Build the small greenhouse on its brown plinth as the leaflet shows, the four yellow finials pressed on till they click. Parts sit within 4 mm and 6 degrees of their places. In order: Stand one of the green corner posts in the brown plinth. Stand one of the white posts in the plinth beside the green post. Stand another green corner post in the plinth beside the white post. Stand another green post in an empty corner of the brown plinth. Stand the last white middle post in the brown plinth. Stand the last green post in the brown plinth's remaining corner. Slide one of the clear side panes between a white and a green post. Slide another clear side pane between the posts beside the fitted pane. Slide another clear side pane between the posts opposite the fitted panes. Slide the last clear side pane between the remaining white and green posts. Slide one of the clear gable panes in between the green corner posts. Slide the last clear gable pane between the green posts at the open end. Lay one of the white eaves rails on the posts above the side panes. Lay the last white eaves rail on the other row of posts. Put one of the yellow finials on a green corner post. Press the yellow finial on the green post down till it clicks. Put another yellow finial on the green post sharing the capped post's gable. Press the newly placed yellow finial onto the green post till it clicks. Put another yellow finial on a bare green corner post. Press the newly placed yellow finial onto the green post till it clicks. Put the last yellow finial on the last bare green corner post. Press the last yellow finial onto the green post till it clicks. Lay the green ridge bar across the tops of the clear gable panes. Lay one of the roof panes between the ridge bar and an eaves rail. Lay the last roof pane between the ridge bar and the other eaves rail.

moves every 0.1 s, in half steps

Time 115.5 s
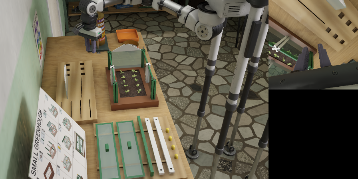C538 R448704591499600500411499546024e521654648

R431510466500458500500e455514436
R431510466501458501500e456514432
R431510466500458503500e459512429
R432510465500458503500
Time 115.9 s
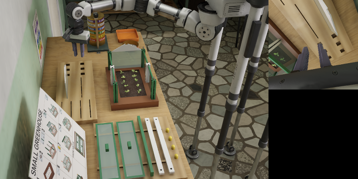C538 R434706584499600500402499518024e512657634

R433510466501460501500
R433508466501462501500
R439508469500464500500
R451506477499470501500
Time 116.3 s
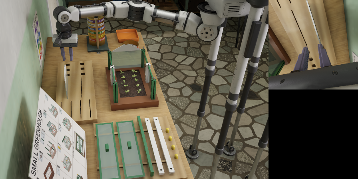C538 R421708577499600500400499492024e505660615

R467504484500480503500
R482500492500490503500
hold
hold
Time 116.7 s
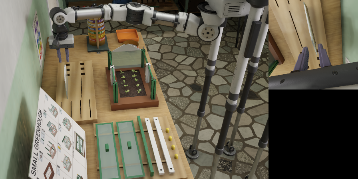C538 R418708576498600500401498485024e503661607

hold
R501508483
R503520468
R504538463
